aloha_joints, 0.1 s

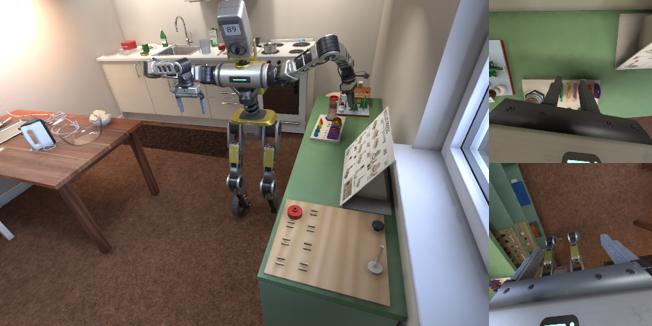R joints 116 44 -91 112 -66 99 -111, 372 -155 306, 0 0 -100, 0 -100 0, 110. L joints -40 138 -112 122 -98 -61 -100, -48 568 187, 7 24 -97, 96 -28 0, 32. Torso joints 431. Base. Camera 1397 512 831, -75 -31 -59, -32 94 -10
[-0.690, 2.401, -1.953, 2.135, -1.702, -1.060, -1.737, 0.29, 2.019, 0.766, -1.588, 1.949, -1.158, 1.720, -1.929, 1.00, 0.431, 0.000, 0.000, 0.000]

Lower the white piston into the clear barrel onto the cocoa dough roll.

[-0.691, 2.402, -1.951, 2.135, -1.702, -1.059, -1.736, 0.30, 2.019, 0.765, -1.589, 1.948, -1.159, 1.720, -1.930, 1.00, 0.431, 0.044, 0.000, 0.000]
